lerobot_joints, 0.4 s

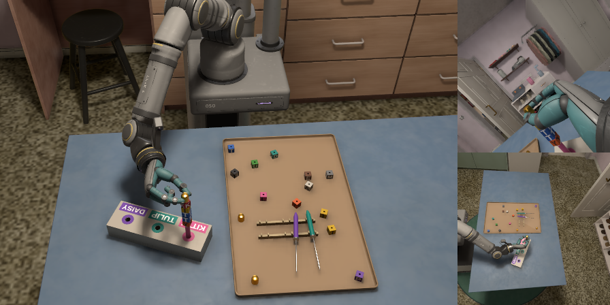R joints 26 45 -3 89 -57 -61 126, 654 -122 1015, 56 82 -4, 83 -57 1, 2, tips 12 29 104, 13 51 105, 6 36 58. Torso joints 515. Base. Camera 1356 -87 1852, -70 6 -71, 8 100 0
{"j1.pos": 26.5, "j2.pos": 45.2, "j3.pos": -2.7, "j4.pos": 89.1, "j5.pos": -56.9, "j6.pos": -60.7, "j7.pos": 126.3, "grip.pos": 3, "thumb_x.pos": 11.5, "thumb_y.pos": 28.8, "thumb_z.pos": 103.6, "index_x.pos": 13.1, "index_y.pos": 51.4, "index_z.pos": 104.8, "middle_x.pos": 5.7, "middle_y.pos": 36.2, "middle_z.pos": 58.2, "t1.pos": 514.7, "forward.pos": 0.0, "left.pos": 0.0, "turn_left.pos": 0.0}

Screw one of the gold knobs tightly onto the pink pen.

{"j1.pos": 5.2, "j2.pos": 34.1, "j3.pos": -2.9, "j4.pos": 109.0, "j5.pos": 22.4, "j6.pos": -52.7, "j7.pos": 76.6, "grip.pos": 0, "thumb_x.pos": 15.0, "thumb_y.pos": 37.9, "thumb_z.pos": 101.5, "index_x.pos": 14.2, "index_y.pos": 42.8, "index_z.pos": 101.9, "middle_x.pos": 5.7, "middle_y.pos": 36.2, "middle_z.pos": 54.9, "t1.pos": 514.7, "forward.pos": 0.0, "left.pos": 0.0, "turn_left.pos": 0.0}
